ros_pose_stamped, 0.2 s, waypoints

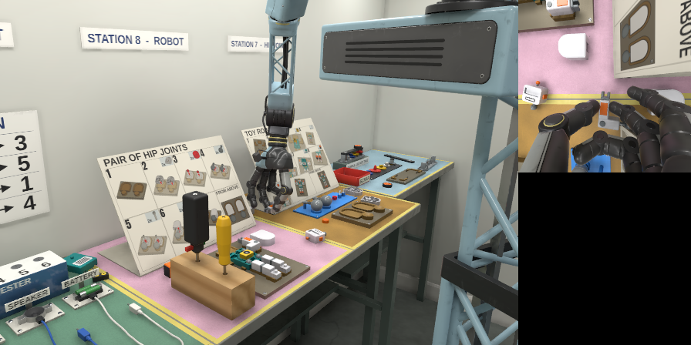R 722 23 64, -19 18 -96, 93 34 -12, 14, tips 0 -20 177, 30 46 178, 0 17 179, -30 -25 119. Camera -384 599 510, 87 -42 -27, -43 -90 1
pose: {position: {x: 0.7224, y: 0.0231, z: 0.0644}, orientation: {x: -0.573, y: -0.808, z: -0.019, w: 0.134}}
gripper: {position: 0.0138}
thumb: {thumb_x: 0.0000, thumb_y: -0.0204, thumb_z: 0.1767}
index: {index_x: 0.0303, index_y: 0.0464, index_z: 0.1780}
middle: {middle_x: 0.0000, middle_y: 0.0168, middle_z: 0.1786}
ring: {ring_x: -0.0303, ring_y: -0.0252, ring_z: 0.1188}

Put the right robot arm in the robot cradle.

pose: {position: {x: 0.6662, y: 0.0261, z: 0.1227}, orientation: {x: -0.650, y: -0.749, z: -0.035, w: 0.122}}
gripper: {position: 0.0007}
thumb: {thumb_x: 0.0000, thumb_y: -0.0104, thumb_z: 0.1726}
index: {index_x: 0.0303, index_y: 0.0469, index_z: 0.1780}
middle: {middle_x: 0.0000, middle_y: 0.0028, middle_z: 0.1726}
ring: {ring_x: -0.0303, ring_y: -0.0252, ring_z: 0.1186}
